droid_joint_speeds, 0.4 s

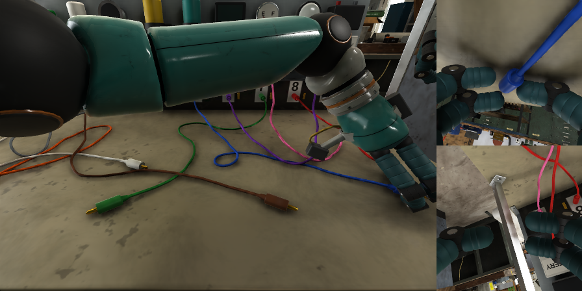R joints 124 104 -118 133 43 -46 9, 511 -344 133, 68 0 -73, 26 93 24, 25, tips 0 -22 130, 12 21 131, -12 20 131. L joints 84 3 -54 63 84 -69 -131, 397 -263 7, -32 -59 -74, 94 -30 -17, 12, tips 0 15 130, 12 -18 130, -12 -11 131. Torso joints 415. Base. Head 0 29. Camera 191 0 192, 88 0 -48, 0 -100 0

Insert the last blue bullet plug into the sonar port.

[0.00, 0.00, 0.00, 0.00, 0.00, 0.00, 0.00, 0.80, 0.000, 0.000, 0.000, 0.000, 0.000, 0.000, 0.000, 0.000, 0.000, 0.00, 0.01, 0.00, 0.02, 0.00, 0.00, 0.01, 0.91, 0.000, 0.008, 0.001, 0.000, 0.008, 0.001, 0.000, -0.008, 0.000, 0.000, 0.000, 0.000, 0.000, 0.00, 0.00]
